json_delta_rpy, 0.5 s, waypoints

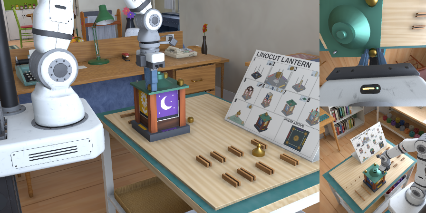R 377 67 1023, 0 0 -100, 17 -99 0, 24. Base. Camera -30 -1060 1368, 34 88 -33, 93 -37 -3

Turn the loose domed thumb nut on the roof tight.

{"arm": {"position": {"x": -1.3, "y": -0.2, "z": -0.3}, "rotation": {"roll": -0.3, "pitch": 0.0, "yaw": -63.3}, "grip": 0.12}}
